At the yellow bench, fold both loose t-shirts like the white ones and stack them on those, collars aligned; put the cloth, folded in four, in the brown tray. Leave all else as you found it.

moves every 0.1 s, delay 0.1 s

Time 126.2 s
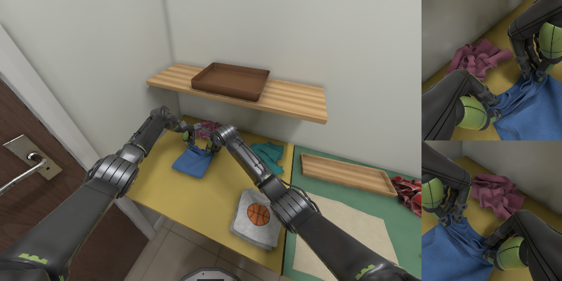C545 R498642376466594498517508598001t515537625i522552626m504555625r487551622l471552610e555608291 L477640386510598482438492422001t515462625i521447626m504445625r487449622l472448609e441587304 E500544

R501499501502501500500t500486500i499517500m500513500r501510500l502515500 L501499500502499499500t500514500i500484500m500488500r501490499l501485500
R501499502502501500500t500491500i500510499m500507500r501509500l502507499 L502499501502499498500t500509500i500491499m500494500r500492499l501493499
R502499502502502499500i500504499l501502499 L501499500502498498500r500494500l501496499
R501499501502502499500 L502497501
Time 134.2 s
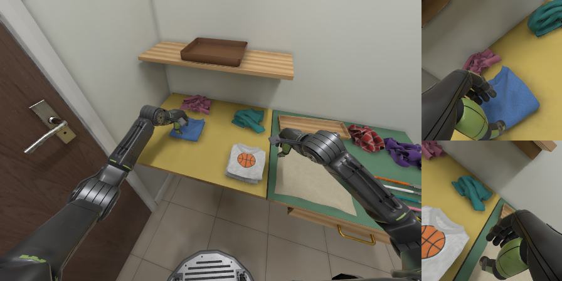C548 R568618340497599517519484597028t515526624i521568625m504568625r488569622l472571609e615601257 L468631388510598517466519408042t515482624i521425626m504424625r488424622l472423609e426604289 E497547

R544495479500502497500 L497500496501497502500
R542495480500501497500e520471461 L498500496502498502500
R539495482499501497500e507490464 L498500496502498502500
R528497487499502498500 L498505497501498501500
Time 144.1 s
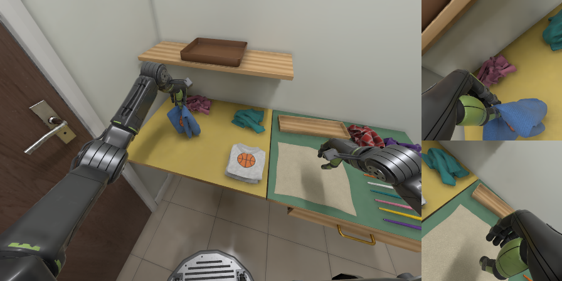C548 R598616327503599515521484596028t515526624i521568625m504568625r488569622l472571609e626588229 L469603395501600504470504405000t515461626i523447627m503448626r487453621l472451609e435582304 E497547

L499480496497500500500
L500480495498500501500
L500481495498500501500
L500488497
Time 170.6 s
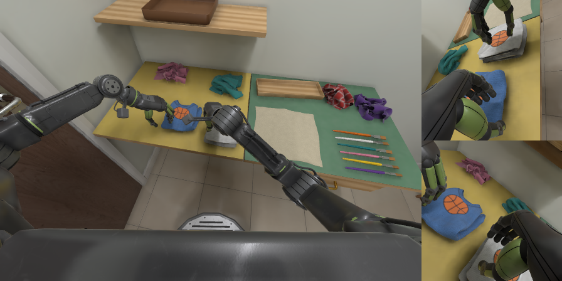C558 R497624347483597516492483598042t515518624i521575625m504575625r488576622l472578609e567615279 L452626351505600498409503458042t515482624i521425625m504425625r488424621l472422609e386571283 E501557

R482503505500499501500 L498501505500484495500
R482503505 L498501504500484495500
R483503505500499501500 L498501504500484495500
R483503505 L498501505500484495500
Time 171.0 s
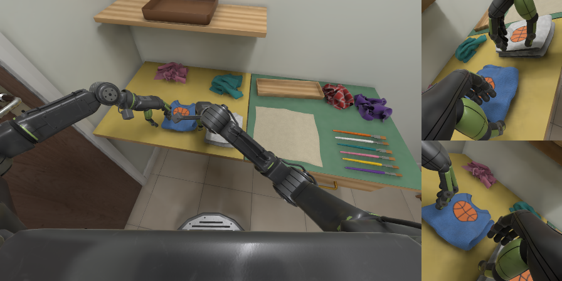C558 R488626350482597515491483598042t515518624i521575625m504575625r488576622l472578609e560614281 L451627354513599500423510437042t515482624i521425625m504425625r488424621l472422609e383571280 E501557

R483503505500499501500 L498501505500484495500
R482503505501498501500 L498501505500484495500
R482502505e488495507 L498502505500484495500e497498496
R483503505500499500500 L498502504500485495500
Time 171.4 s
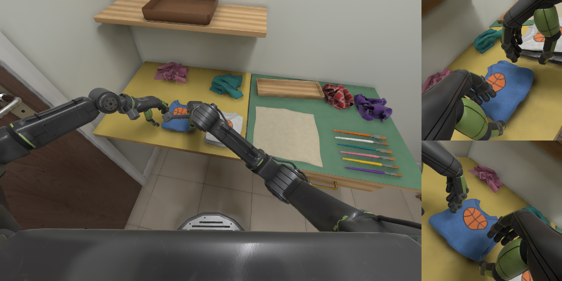C558 R480628353481597515489483598042t515518624i521575625m504575625r488576622l472578609e554613282 L450628357521598503442515420042t515482624i521425625m504425625r488424621l472422609e382572277 E501557

R491506503 L499504502500491497500
R498508500 L501507500
R501509499 L502508499
R502509499 L501508499
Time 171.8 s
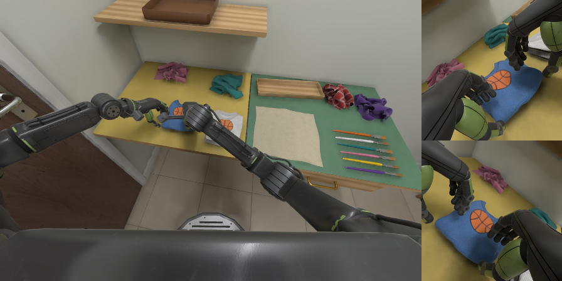C558 R476631354481597514488483598042t515518624i521575625m504575625r488576622l472578609e551612284 L450630358524597506451517414042t515482624i521425625m504425625r488424621l472422609e381572276 E501557

R501509499 L500508499
R501508499 L501507499
R501504499 L501504499
hold
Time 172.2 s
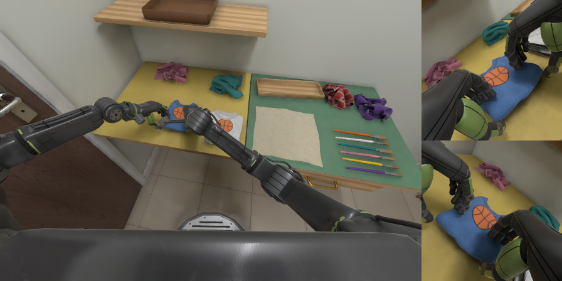C558 R476635354481597514488483598042t515518624i521575625m504575625r488576622l472578609e551613282 L450634358524597506451517414042t515482624i521425625m504425625r488424621l472422609e382574276 E501557

R501499500
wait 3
R502498499 L502498499
L503498499
R502499499
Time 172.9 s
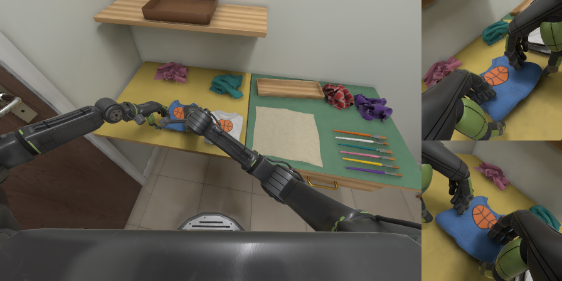C558 R477635354481597514488483598042t515518624i521575625m504575625r488576622l472578609e551613282 L450634358524597506451517414042t515482624i521425625m504425625r488424621l472422609e382574276 E501557

L501498499
hold
hold
R501503499 L502502499
R501506499 L502506500
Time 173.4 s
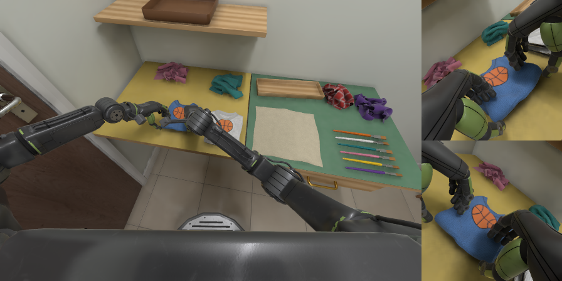C558 R477636354481597514488483598042t515518624i521575625m504575625r488576622l472578609e551613282 L450634358524597506451517414042t515482624i521425625m504425625r488424621l472422609e382574276 E501557

R500508500 L502508500
R500508500 L502507500
R500508500 L502507500
R500507499 L502507500
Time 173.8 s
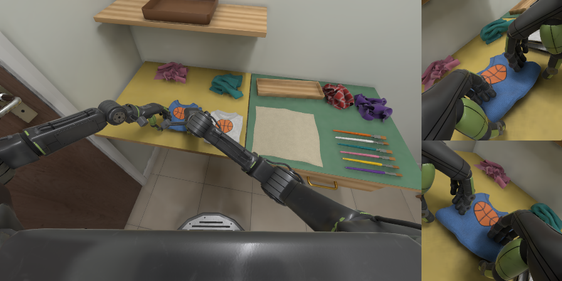C558 R477639354481597514488483598042t515518624i521575625m504575625r488576622l472578609e551614281 L451637359524597506451517414042t515482624i521425625m504425625r488424621l472422609e383575277 E501557

R500504499 L502504500
hold
hold
hold
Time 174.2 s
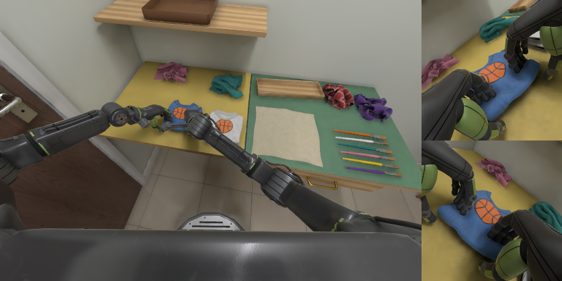C558 R476642355481597514488483598042t515518624i521575625m504575625r488576622l472578609e551614280 L451640359524597506451517414042t515482624i521425625m504425625r488424621l472422609e384577277 E501557

R501502499 L501501499
R501504499 L501503499
R501503499 L501503499
hold
hold
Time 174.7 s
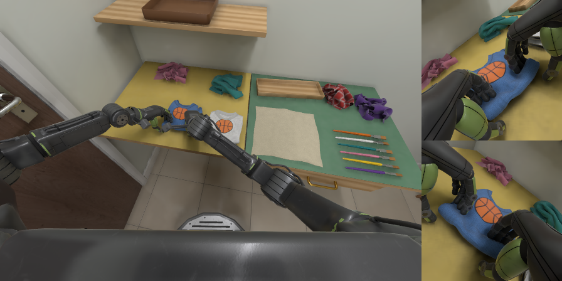C558 R476643355481597514488483598042t515518624i521575625m504575625r488576622l472578609e551615280 L451641359524597506451517414042t515482624i521425625m504425625r488425621l472422609e384577278 E501557

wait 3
R501500499r500500499
L501500499
hold
Li500499501
Rm501500500
Rr500500501
hold
R501501500t500499500 L501500499
Li500500499r500499501
hold
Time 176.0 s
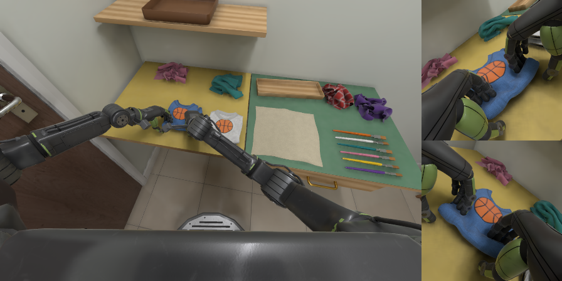C558 R476643355481597515488483598042t515518624i521575625m505575625r488576622l472578609e551615280 L451641359524597506451517414043t515482624i521424626m504424625r488424622l472422609e384577278 E501557

Rm499500500 L501500499i500500499
Rm499501501
L501500499i500501500r499500500
Rt499499501r500500499
L501501499
Li500500501r500500499
Lm500500501
Rr500500501
Rt499499500
Lt500499500
hold
Rt500506499i500496500m500494499r500494500l500494500 Lt500495500i500507499m500506499r500504500l500506500
R501502500 L501501500
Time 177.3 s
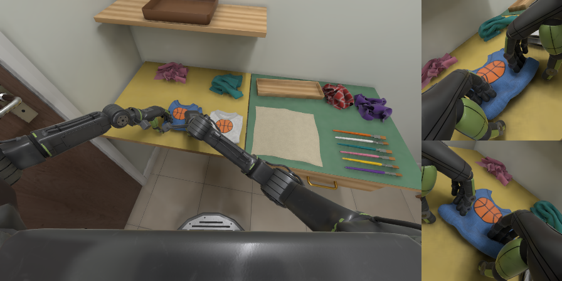C558 R476643355481597514488483598042t515518625i521575625m504576626r488576622l472578609e551615281 L451641359524597506451517414042t515482624i521425626m504425626r487424621l472422609e384578278 E501557

R501502501i500496500r500494500l500494500 L502501501t500496500i500506500m500506500r500504500l500506500
R500501502t500504500i500496500m500495500r500494500l500495500 L502501501t500496500i500505500m500505500r500504500l500506500
Ri500496500r500494500l500495500 L502501501t500496500i500505500m500505500r500504501l500505500
R501501501t500498500i500496500m500496500r500494500l500495500 Lt500496500i500506500m500505500r500504501l500505500
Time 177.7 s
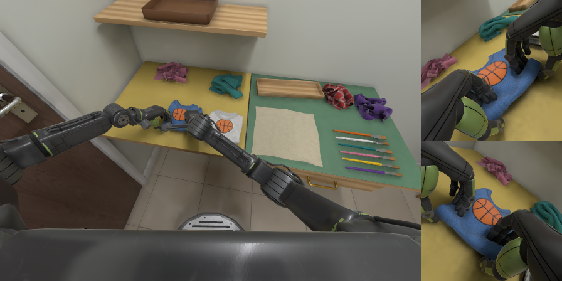C558 R476643356481597515488483598031t515524624i521570625m504570625r488570622l472571609e551614281 L451641360524597506451517414031t515477624i521432626m504430625r487429621l472429609e385578278 E501557

R501501501i500496500m500496500r500494499l500495500 L502501500t500496500i500505500m500505500r500504500l500505500
R500501501i500496500m500496500r500494499l500495500 L502502501t500496500i500505500m500505500r500506500l500505500
R500501501i500496500m500496500r500494500l500495500 Lt500496500i500506500m500505500r500506500l500505500
R501501501i500496500m500496500r500495500l500495500 L501502500t500495500i500506500m500505500r500505500l500505500
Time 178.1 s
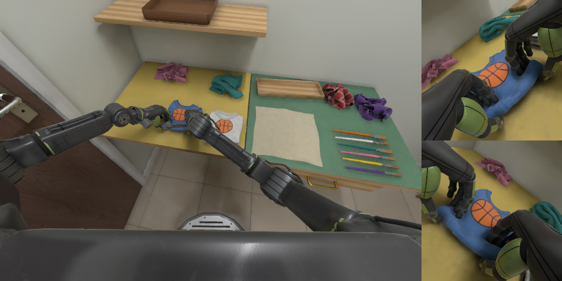C558 R476643357481597515488483598028t515523624i521565625m504565625r487563622l472564609e550614281 L452641361524597506451518414021t515473624i521438626m504435625r487434622l472436609e385578279 E501557

R501502501i500496500r500495500l500495500 L501502500t500495500i500506500m500505500r500506500l500505500
R500502501i500495500m500496501r500494499l500495500 L502503500t500495500i500507499m500505500r500506500l501505500
R500502501i500495500r500494500l501495500 L502503500t500495500i500508499m500505500r500505500l501505500
R501502501i500495500m500496501r500494500l501495500 L501503500t500494500i500508499m500505500r500506500l500505500
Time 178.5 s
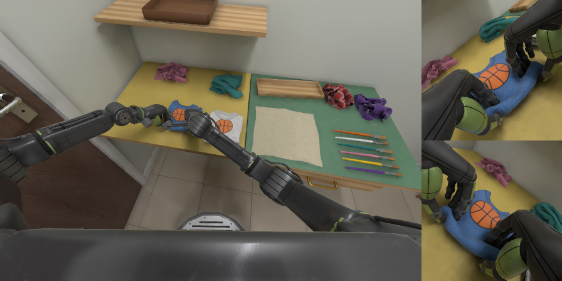C558 R476643358481597515488482598023t515522624i521560625m504561625r487558622l472558609e550614282 L452641362524597506451518415012t515468625i521443626m504439625r487441622l472442609e386578280 E501557

Ri500495500m500496500r500494500l500495500 Lt500493499m500505500r500506500l500505500
Ri500495500m500496500r500493499l500495500 Lt500496499i500508498m500505500r500506499l500505500
R500503499i500494499m500496500r500493499l500496500 Li500504499m500505500r501507499l500504500
Ri500494499m500496500 L500504498t500489497i499507498m500502499r501506499
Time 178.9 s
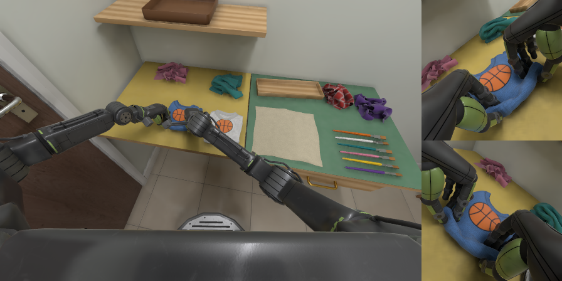C558 R476643358481597515488482598018t515522624i521555626m504556625r487552622l472552609e550613282 L453641363524597507451518415007t516467626i522447626m504443626r487447622l472448609e386578280 E501557

Ri500495499m500497501 Lt501482495i498510496m500503498
Ri500496499m500497501l500499500 Lt501477492i498513495m500504497
Ri500496499m500496501
Rm500496500
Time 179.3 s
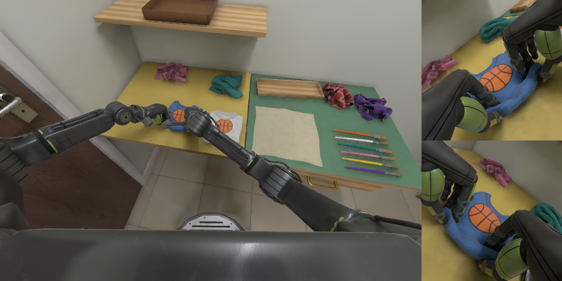C558 R476643359481597515488482598014t515522624i521549625m504552625r487548622l472549609e549613282 L453641363524597506451518415005t515466625i521447626m504444625r488452622l472451609e386578280 E501557

R501504498t500508500i499500500m500500499
Rt500515498i499497499m500498499
Rt501521495i499493497m500496498
Rt501520495i499491497
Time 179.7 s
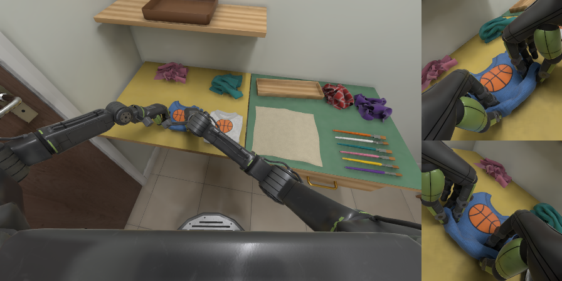C558 R476643359481597515488482598008t516526624i521549625m504550625r487548622l472549609e549613282 L453641363524597506451518415004t515465625i521447626m504445624r488452622l472451609e386578280 E501557

Ri499490496m500494498
hold
Rt501518495i500489495m501493498
Rt501519495i500489495
hold
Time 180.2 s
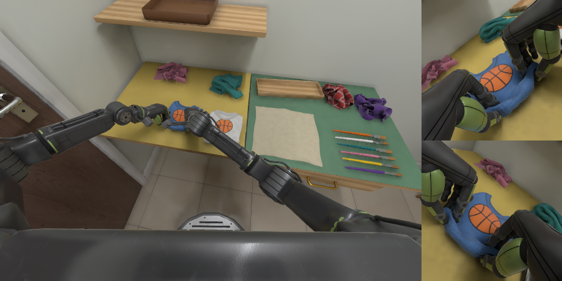C558 R476643359481597515488482598005t516529624i521549625m504549625r487548622l472549609e549613282 L453641363524597506451518415004t515465625i521447626m504445624r488452622l472451609e386578280 E501557

hold
hold
hold
Rm500493497
hold
Rm501493497
hold
hold
Rt500519494
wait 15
R501503498 L500502499
R501502498 L501501499
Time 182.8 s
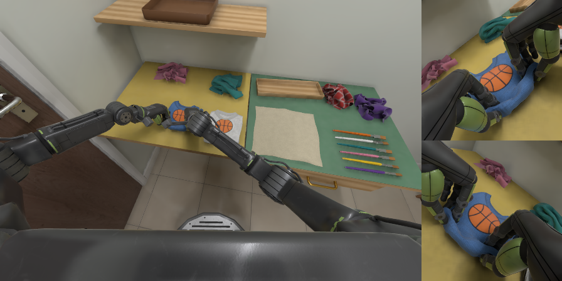C558 R476643359481597515488482598004t516530625i522549625m504549625r487548622l472549609e549613282 L453641363524597506451518415004t515465625i521447626m504445624r488452622l472451609e386578280 E501557

R501501498 L501500499
R501500498 L501499499
R501500499
hold
hold
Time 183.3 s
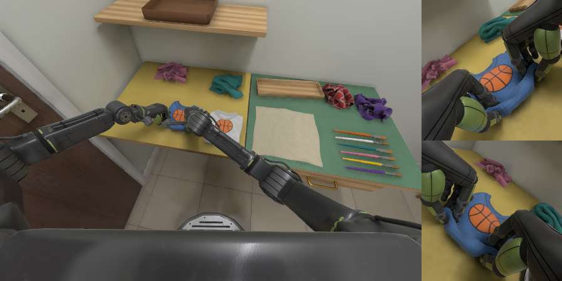C558 R476642358481597515488483598004t516530625i522549625m504549626r487547622l472549609e550613282 L453641362524597506451517414004t515465625i520447626m504445624r488452621l472451609e386578280 E501557

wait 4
R502495499 L500494500
R502489499 L499488501
R503485500 L499484501
R502484500 L500484501
